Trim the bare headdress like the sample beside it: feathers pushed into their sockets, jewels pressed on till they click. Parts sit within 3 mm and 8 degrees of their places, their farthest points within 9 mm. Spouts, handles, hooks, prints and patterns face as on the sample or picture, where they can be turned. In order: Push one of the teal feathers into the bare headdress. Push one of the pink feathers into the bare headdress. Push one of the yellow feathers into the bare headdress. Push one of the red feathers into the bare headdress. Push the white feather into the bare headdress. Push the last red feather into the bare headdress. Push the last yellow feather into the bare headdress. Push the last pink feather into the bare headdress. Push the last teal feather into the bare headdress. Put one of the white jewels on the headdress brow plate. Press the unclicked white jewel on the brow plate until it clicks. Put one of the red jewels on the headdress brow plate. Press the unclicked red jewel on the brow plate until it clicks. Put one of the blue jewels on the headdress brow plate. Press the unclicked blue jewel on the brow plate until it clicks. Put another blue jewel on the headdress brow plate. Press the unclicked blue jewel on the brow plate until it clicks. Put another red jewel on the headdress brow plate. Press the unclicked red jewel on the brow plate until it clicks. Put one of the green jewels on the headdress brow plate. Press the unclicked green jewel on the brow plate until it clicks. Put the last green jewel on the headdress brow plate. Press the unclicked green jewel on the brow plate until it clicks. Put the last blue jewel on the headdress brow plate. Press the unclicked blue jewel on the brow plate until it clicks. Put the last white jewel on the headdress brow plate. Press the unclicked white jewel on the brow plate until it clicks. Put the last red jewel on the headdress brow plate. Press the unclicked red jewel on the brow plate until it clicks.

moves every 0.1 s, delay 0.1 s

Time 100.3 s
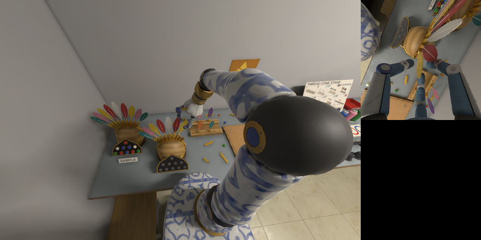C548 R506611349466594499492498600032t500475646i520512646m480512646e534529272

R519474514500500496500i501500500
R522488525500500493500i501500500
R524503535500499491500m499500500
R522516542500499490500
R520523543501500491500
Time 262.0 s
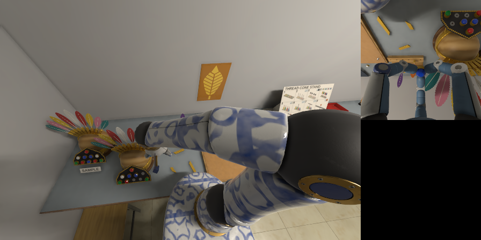C548 R474630317498594533409484538016t500484631i515508631m487507631e539529266

R468534475514500502500i493496495m506495496
R468536474514499503500
R467537473514499503500e439512491
R467537473514500503500
R467536474514500502500
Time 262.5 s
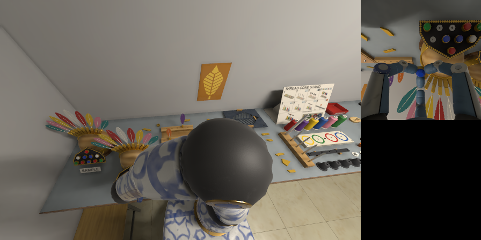C548 R456649304495582557409472532016t500483631i514508631m487507631e512531265

R468536475514500502500
R470535477514499503500
R473533481513499502500
R479527487510500501500
R487518495506500501500
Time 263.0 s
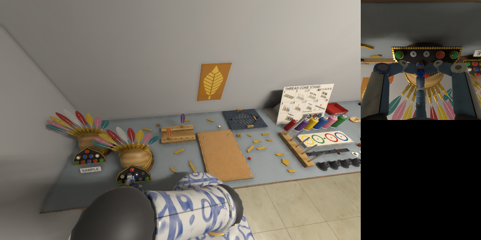C548 R440667292493565576410463523016t500483631i514508631m487507631e480550250

R493510500
hold
R500501501
hold
hold
R500502504
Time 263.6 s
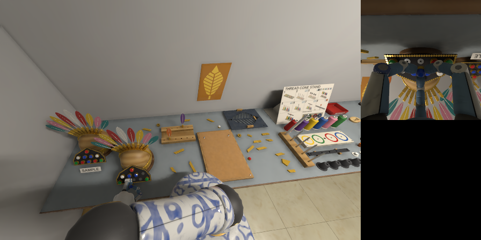C548 R437671292492562578411461522016t500483631i514508631m487507631e473557246

R500506509
R499509514
R499510516
R499509513
R499506508
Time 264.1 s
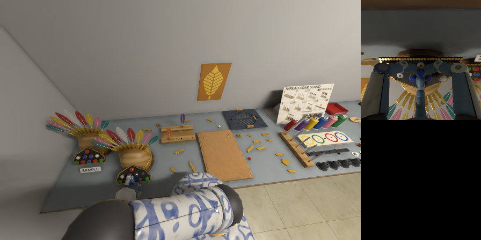C548 R437675297492562578411461522016t500483631i514508631m487507631e471560247

R500503504
R500502503
hold
hold
Rt500504498i495497497m505497497
